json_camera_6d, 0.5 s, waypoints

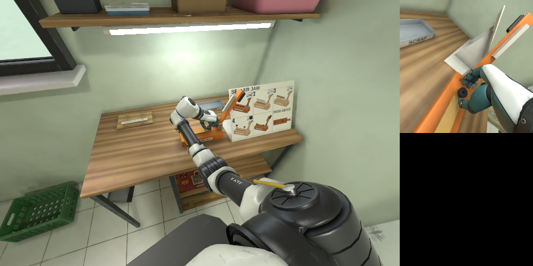R 53 -40 803, 11 64 76, 91 -38 18, 31, tips 15 24 124, 24 70 126, 7 70 125, -10 41 63, -21 39 59. Base. Head -34 45. Camera 1449, 2 -68 -73
{"arm": {"position": [0.053, -0.040, 0.803], "rotation": [-0.409, -0.672, 0.618, 0.906, -0.381, 0.185], "gripper": 0.031, "thumb": [0.015, 0.024, 0.124], "index": [0.024, 0.070, 0.126], "middle": [0.007, 0.070, 0.125], "ring": [-0.010, 0.041, 0.063], "little": [-0.021, 0.039, 0.059]}, "base": [0.000, 0.000, 0.000], "head": [-0.595, 0.787]}

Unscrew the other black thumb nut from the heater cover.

{"arm": {"position": [0.053, -0.037, 0.807], "rotation": [0.133, -0.721, 0.680, 0.983, 0.008, -0.184], "gripper": 0.032, "thumb": [0.014, 0.023, 0.124], "index": [0.023, 0.070, 0.126], "middle": [0.007, 0.070, 0.125], "ring": [-0.010, 0.041, 0.066], "little": [-0.021, 0.039, 0.059]}, "base": [0.000, 0.000, 0.000], "head": [-0.592, 0.788]}
